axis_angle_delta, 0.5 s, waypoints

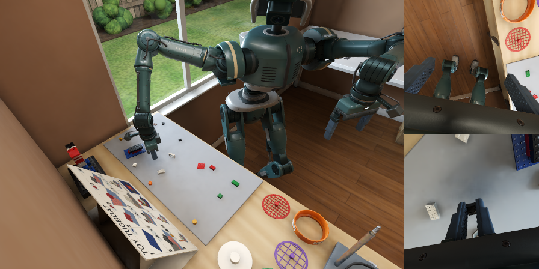R 137 -593 49, 0 1 -100, -100 -9 0, 15. L 475 21 310, 0 0 -100, 0 -100 0, 110. Base. Camera 851 -540 797, -71 18 -68, 28 96 -4

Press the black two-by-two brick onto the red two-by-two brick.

right position: -6.0 -8.5 1.4; rotation: 0.50 -0.38 0.78 5.6; gripper: 0.0
left position: 0.0 0.0 0.0
base: 0.0 0.0 0.0
